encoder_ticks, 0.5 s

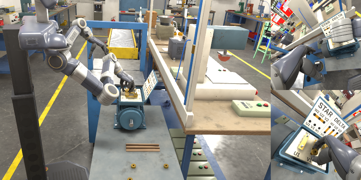R joints 22 55 -76 100 18 -104 80, 497 -75 995, -1 1 -100, 93 -38 -1, 24, tips 14 27 125, 24 66 126, 6 66 125, -10 42 56, -22 42 51. L joints -89 81 51 130 -85 -97 -35, 351 89 1182, 0 0 -100, -100 0 0, 96, tips 15 12 123, 21 -106 124, 4 -106 125, -13 -107 122, -28 -104 102. Torso joints 659. Base. Camera 10 -1350 1631, 36 83 -42, 93 -37 5
2293,2672,1185,3190,2254,860,2963,24,14,27,125,24,66,126,6,66,125,-10,42,56,-22,42,51,1041,2973,2624,3526,1077,950,1645,96,15,12,123,21,-106,124,4,-106,125,-13,-107,122,-28,-104,102,659,0,0,2048

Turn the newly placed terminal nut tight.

2534,2733,1123,3194,2665,1285,2188,31,14,24,125,24,71,126,6,69,125,-10,40,61,-21,40,55,1042,2972,2627,3527,1080,951,1644,96,15,12,123,21,-106,124,4,-106,125,-13,-107,122,-28,-104,102,660,0,0,2048
